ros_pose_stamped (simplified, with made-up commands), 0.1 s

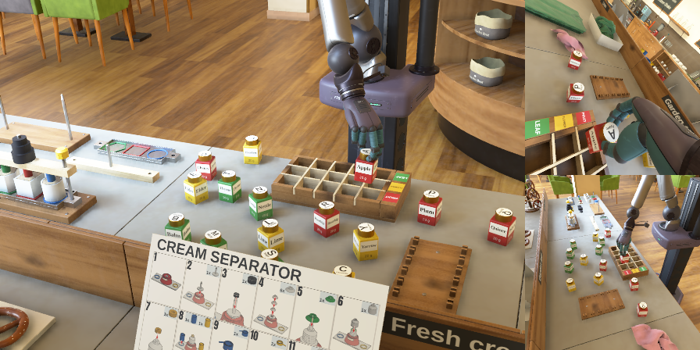R 417 174 167, 1 0 -100, 62 79 0, 31, tips 15 23 124, 23 69 126, 7 69 126, -10 43 56, -22 42 51. Base. Camera 1737 701 881, -74 -47 -48, -51 86 -5
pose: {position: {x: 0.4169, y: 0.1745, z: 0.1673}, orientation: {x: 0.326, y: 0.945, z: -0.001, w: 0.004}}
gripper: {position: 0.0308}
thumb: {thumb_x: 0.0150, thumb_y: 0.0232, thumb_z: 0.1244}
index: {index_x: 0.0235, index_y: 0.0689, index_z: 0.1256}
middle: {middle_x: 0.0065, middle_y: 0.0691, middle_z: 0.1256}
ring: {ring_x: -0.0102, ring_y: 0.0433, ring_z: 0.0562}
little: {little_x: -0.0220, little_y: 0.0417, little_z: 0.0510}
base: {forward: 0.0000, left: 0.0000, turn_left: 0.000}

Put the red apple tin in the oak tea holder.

pose: {position: {x: 0.4174, y: 0.1847, z: 0.1497}, orientation: {x: 0.324, y: 0.946, z: 0.001, w: 0.005}}
gripper: {position: 0.0158}
thumb: {thumb_x: 0.0159, thumb_y: 0.0365, thumb_z: 0.1214}
index: {index_x: 0.0230, index_y: 0.0627, index_z: 0.1243}
middle: {middle_x: 0.0060, middle_y: 0.0619, middle_z: 0.1231}
ring: {ring_x: -0.0103, ring_y: 0.0436, ring_z: 0.0561}
little: {little_x: -0.0216, little_y: 0.0417, little_z: 0.0509}
base: {forward: -0.0001, left: 0.0000, turn_left: 0.000}
